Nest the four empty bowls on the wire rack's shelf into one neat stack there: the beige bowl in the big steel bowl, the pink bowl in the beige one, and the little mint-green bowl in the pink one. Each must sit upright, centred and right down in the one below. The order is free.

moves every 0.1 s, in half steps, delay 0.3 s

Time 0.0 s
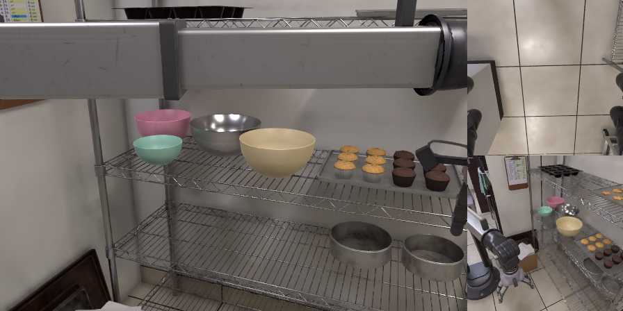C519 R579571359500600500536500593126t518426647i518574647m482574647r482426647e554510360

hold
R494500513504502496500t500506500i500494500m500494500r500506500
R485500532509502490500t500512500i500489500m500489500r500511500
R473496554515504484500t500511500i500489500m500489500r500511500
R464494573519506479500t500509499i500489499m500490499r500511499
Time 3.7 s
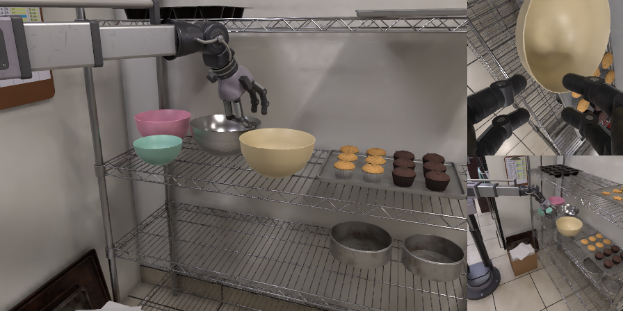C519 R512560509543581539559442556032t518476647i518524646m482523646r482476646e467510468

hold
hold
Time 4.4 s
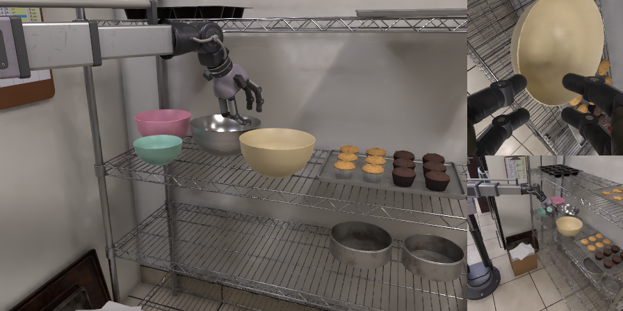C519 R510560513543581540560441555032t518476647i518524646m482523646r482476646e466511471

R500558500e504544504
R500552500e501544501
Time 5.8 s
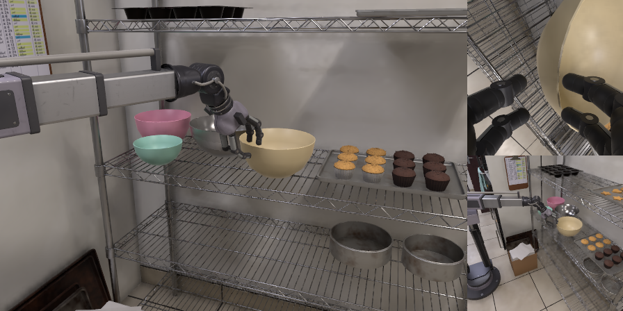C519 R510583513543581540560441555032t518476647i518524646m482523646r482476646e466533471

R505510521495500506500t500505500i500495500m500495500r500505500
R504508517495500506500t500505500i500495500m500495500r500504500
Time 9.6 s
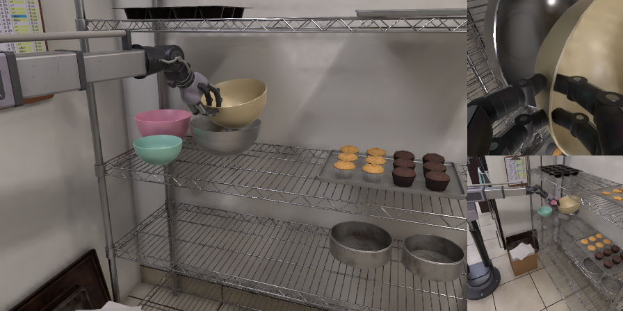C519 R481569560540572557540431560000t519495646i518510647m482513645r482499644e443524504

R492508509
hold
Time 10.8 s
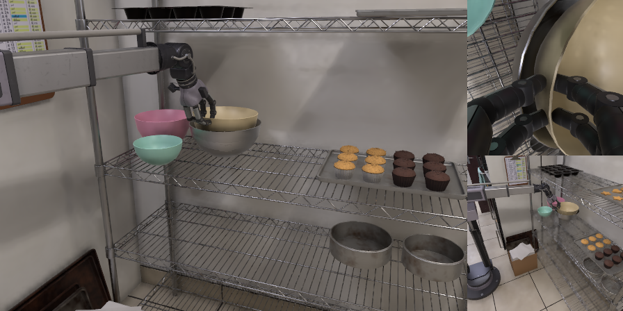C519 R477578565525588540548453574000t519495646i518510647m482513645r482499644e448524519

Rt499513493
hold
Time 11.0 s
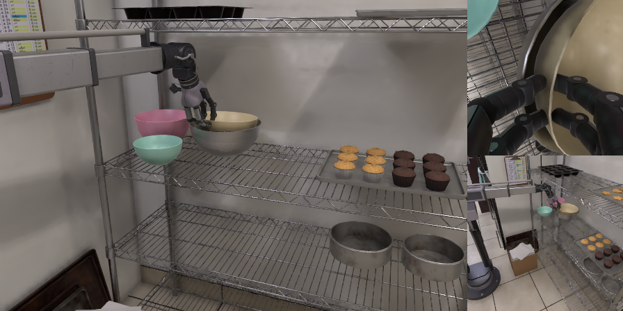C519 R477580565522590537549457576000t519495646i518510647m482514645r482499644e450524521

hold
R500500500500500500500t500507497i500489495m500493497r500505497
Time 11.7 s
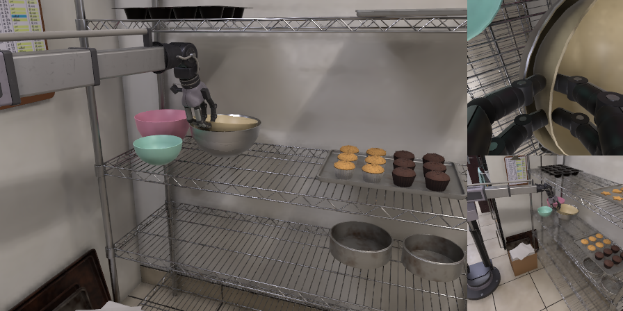C519 R477580565522591535549459577002t519493647i518511648m482515646r482498644e450524522

R498488496511500494500t500489499i500507499m500508500r500489501
R498480496519500488500t500491500m500507501r500488502
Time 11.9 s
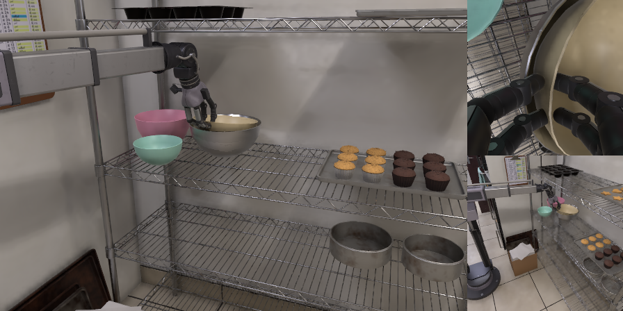C519 R477580565522591535549459577004t519492647i518512648m482516646r482497644e450524522

R498472496523500483500i500504500m500504501r500489502
R499466499523500483500m500500501
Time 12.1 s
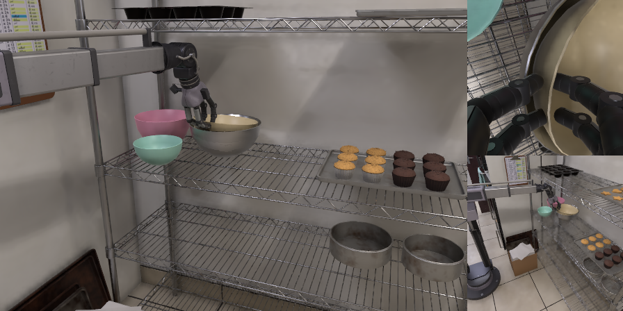C519 R477579565523590537549457576007t519490647i518513647m482517646r482495644e449524520

R500468503521500486500m500497500
R505474507518500489500m500496500
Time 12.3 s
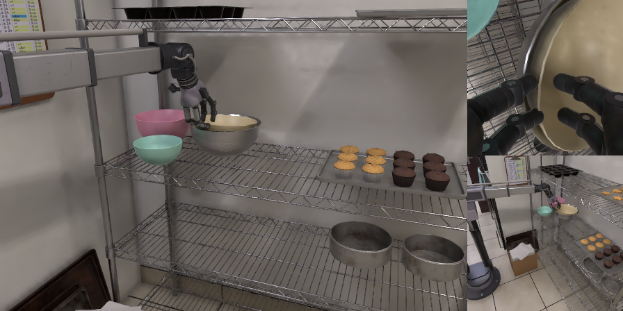C519 R477577564527586544546448572019t519483646i518518647m482522646r482487645e446524515

R503486506511500494500
R501496501
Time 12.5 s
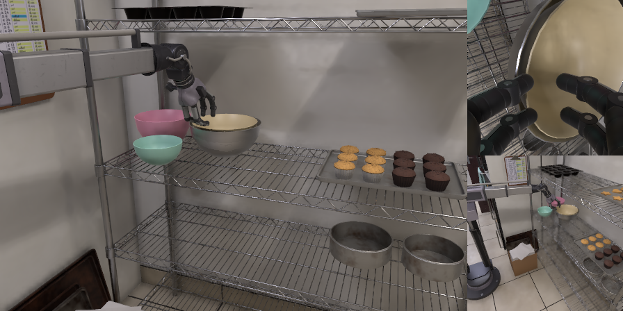C519 R477573564532580551543440568020t519482647i518518647m482522647r482483646e443524512

hold
Rm500499500
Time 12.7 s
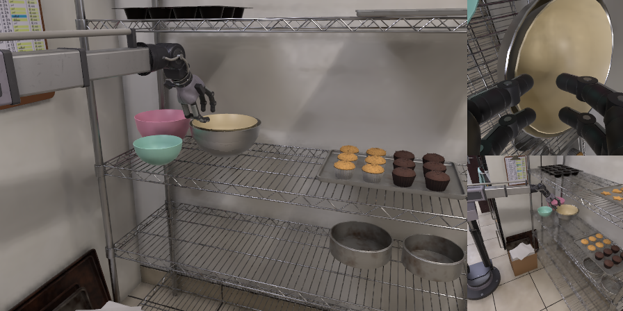C519 R477571565535576555541435564020t519482647i518518647m482520647r482483646e442524510

R496500502t500497500i500503500m500502500r500497500
R475502513500498500500t500494500i500506500m500506500r500494500
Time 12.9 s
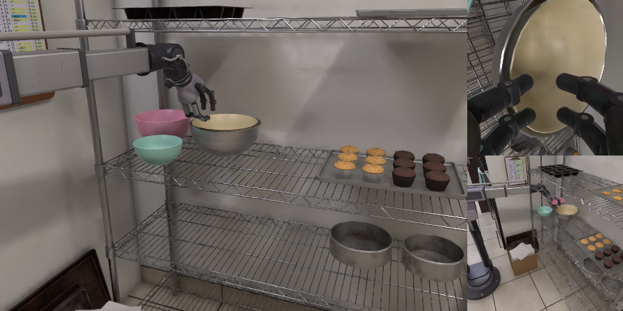C519 R477570565535576556541434564020t519482647i518518647m482519647r482482646e442524510

R450504525497494500500r500494500
R427506536496490502500m500504500
R411506541496488502500
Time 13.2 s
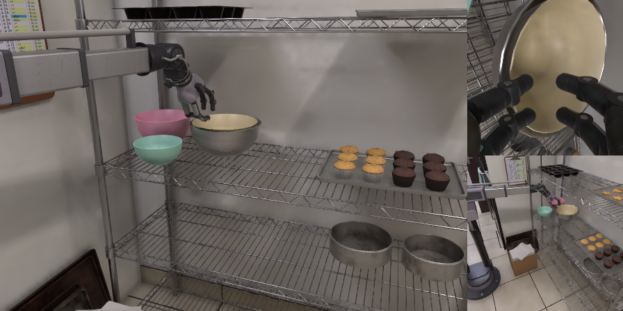C519 R476570566535575556541434564022t519481647i518519647m482519647r482481646e441524511

R403506544496486502500
R400506547494486503500
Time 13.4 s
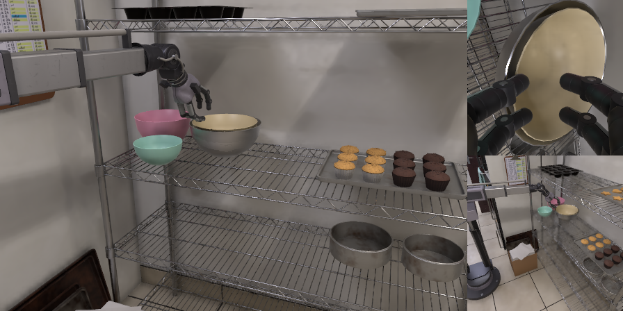C519 R470571569533576556539435565030t519477647i518523647m482523647r482477646e435524514

R403506547494486503500
R402506546496486502500
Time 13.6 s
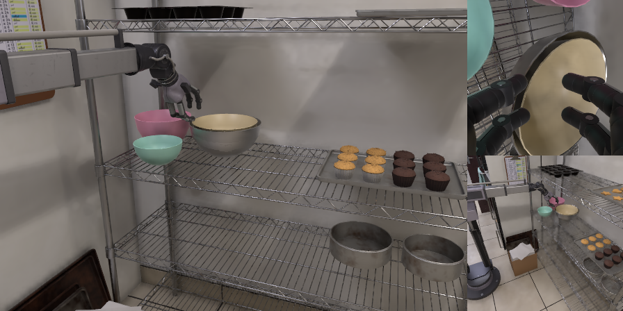C519 R459572574530577556536436568032t519476647i518524647m482524647r482476646e428524518

R410506543497488503500
R418506539497488503500
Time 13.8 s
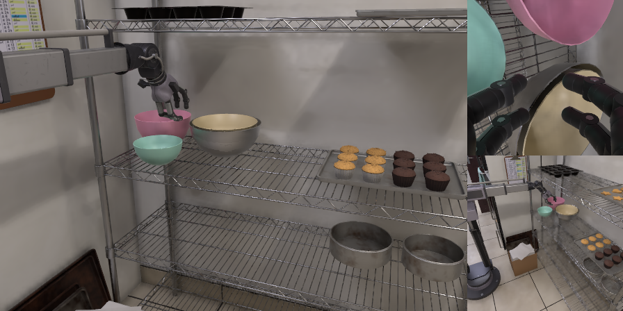C519 R449572579526579556533438571032t519476647i518524647m482524647r482476646e420524523

R436504531499490501500
R458502519
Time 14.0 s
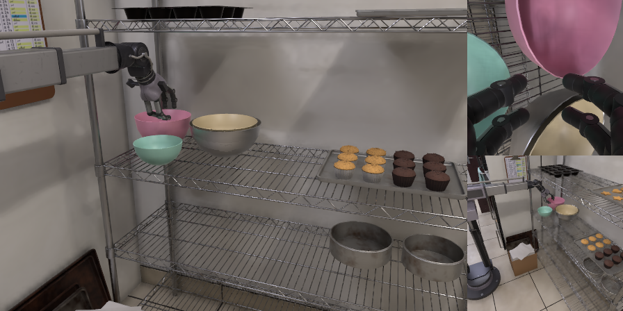C519 R438573583523580556530440574032t519476647i518524647m482524647r482476646e413524527

R479502508500498500500
hold
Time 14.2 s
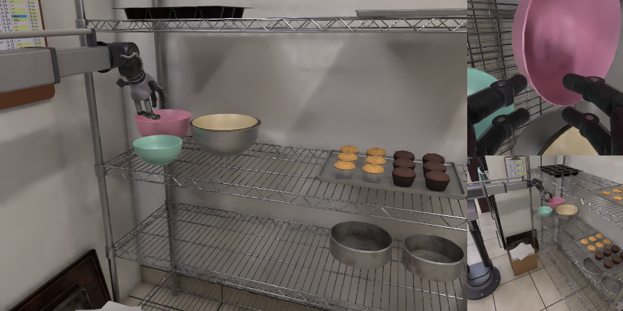C519 R430573588520580556527441576032t519476647i518524647m482524647r482476646e408524530

R500500500
hold
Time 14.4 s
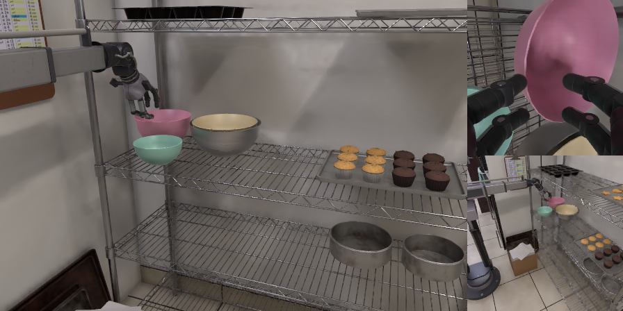C519 R426574589520580556526441576032t519476647i518524647m482524647r482476646e406524531

R500502500
R500510500e503510500
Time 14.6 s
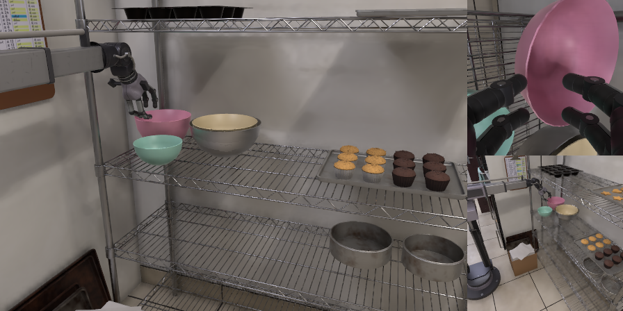C519 R426574589520581556526441576032t519476647i518524647m482524647r482476646e406524531

R500526500e503526500
R500540500e501538501
R501544501e503544500
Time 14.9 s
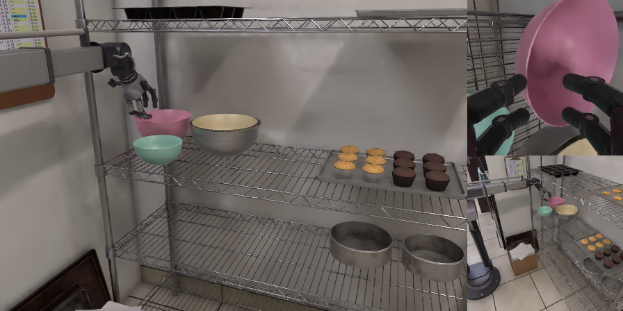C519 R426574589520581556526441576032t519476647i518524647m482524647r482476646e406525531

R500536500e503536500
R500518500e501518499
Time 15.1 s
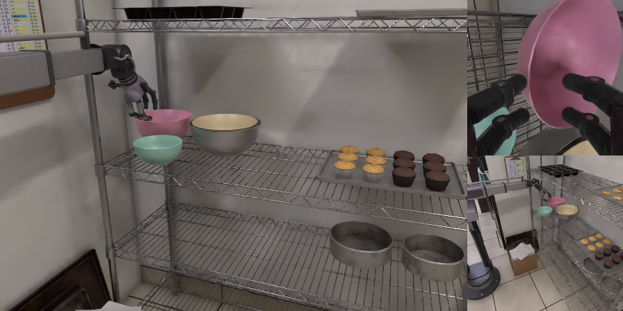C519 R426577589519581556526441576032t519476647i518524647m482524647r482476646e406529531

hold
hold
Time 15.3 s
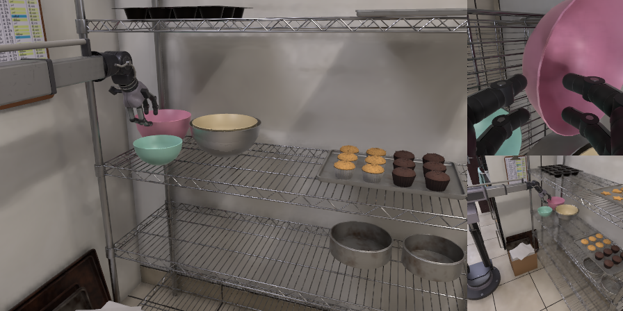C519 R426582589520581556526441576032t519476647i518524647m482524647r482476646e406533531

hold
hold
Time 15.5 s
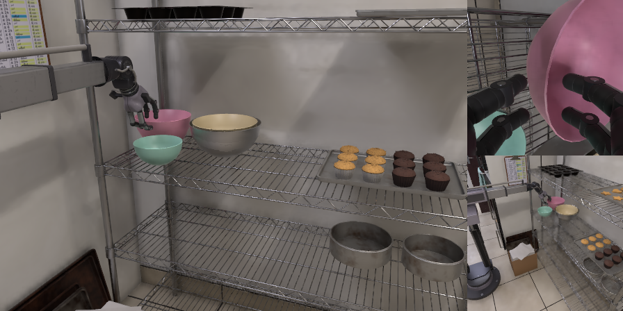C519 R426583589520580556526441576032t519476647i518524647m482524647r482476646e406534531

R500504503499500501500t500505500i500495500m500495500r500504500
R500506506496498502500
R499508507493498502500t500505500i500495500m500495500r500504500
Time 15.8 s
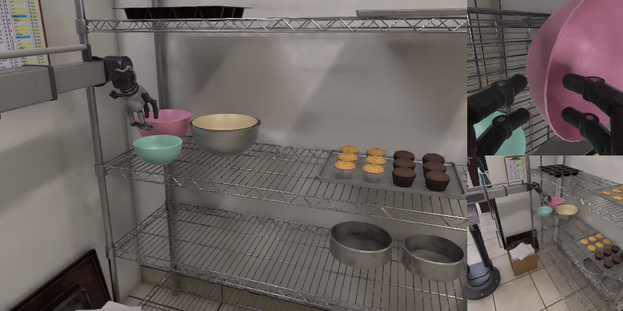C519 R426583589520581556526441576032t519476647i518524647m482524647r482476646e406534531

R500508506492500503500t500505500i500495500m500495500r500505500
R500508503492500503500t500505500i500495500m500495500
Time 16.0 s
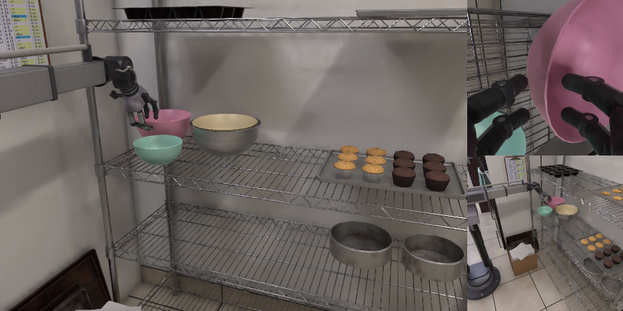C519 R426584590519581555526442577025t519480647i518521647m482521647r482478646e406534532

R500508503494500503500t500505500i500495500m500495500r500505500
R500506503494500503500t500505500i500495500m500495500r500505500
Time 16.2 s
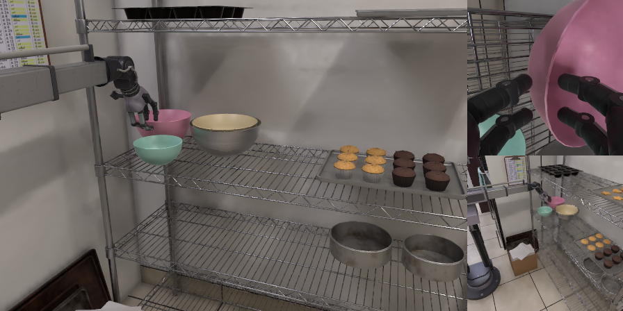C519 R426585590518583553526444579020t519482647i518519647m482519647r482480646e407534534

R501504501496500502500t500505500i500495500m500495500
R500504500497500500500t500505500i500495500m500495500r500505500
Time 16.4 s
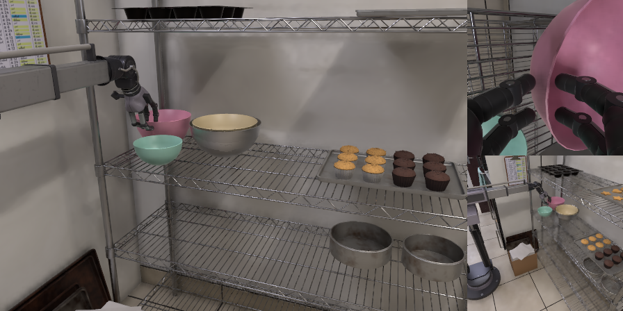C519 R426586591517585551527447580014t519486647i518516647m482516647r482483646e407534536

R499504499497500500500t500505500i500494500m500494500r500505500
Rt500505500i500494500m500494500r500505500
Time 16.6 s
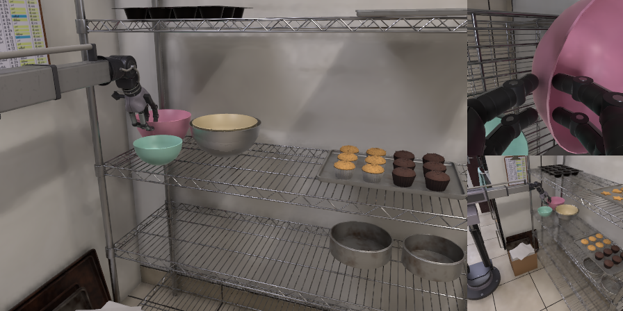C519 R426586591516586549527448581008t519489647i518513647m482513647r482486646e408534537

R500502500499500501500t500501500i500499500m500499500r500505500
Rt500500499m500500499r500505500
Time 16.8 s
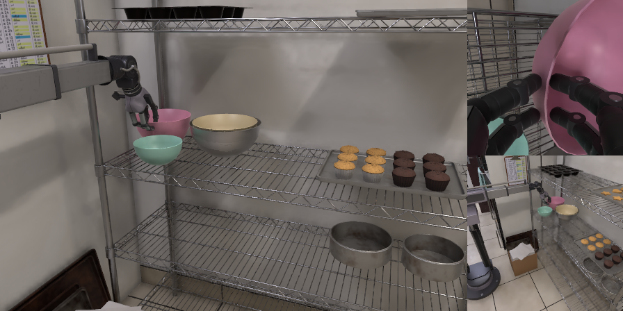C519 R425587591516586548527449582003t519491647i518511647m482511647r482489647e408534537

Rt500502499i500496499m500497499r500501500
R501500501t500507497i500489495m500489495r500505497
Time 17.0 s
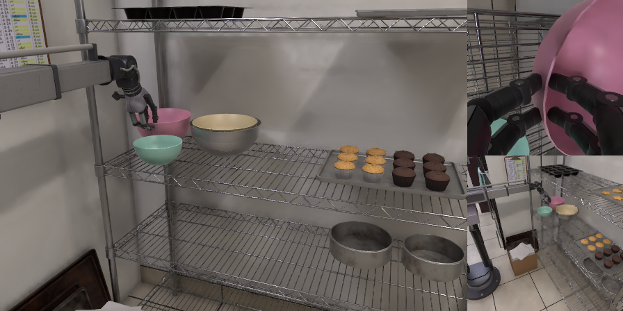C519 R425587591516586548528450582002t519492647i518510648m482509648r482491647e408534538

Rt500511495i500482492m500482492r500511494
Rt500514494i500479490m500479490r500517491
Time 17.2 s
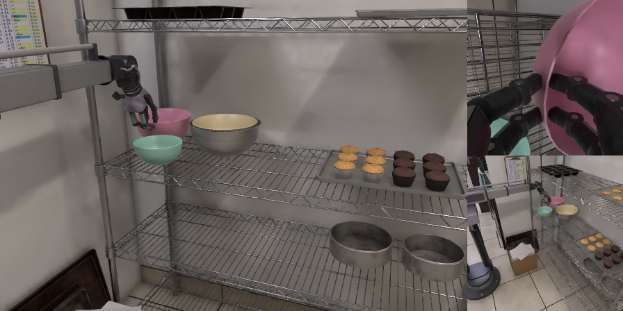C519 R425587591516587548528450582003t519492647i518511648m482510647r482493647e408534538

hold
R500494500m500481491
